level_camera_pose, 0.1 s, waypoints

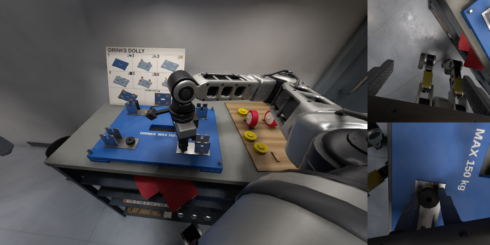R -4 337 267, 0 100 0, -27 0 96, 30. L -327 151 80, 0 100 0, 83 0 56, 110. Base. Head -34 42. Camera 1259, 0 67 74, 100 0 0
R499584317500600500473500596030 L418538270500600500583500556110 B500500500 E500500

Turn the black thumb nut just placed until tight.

R499584317500600500522500598000 E502501
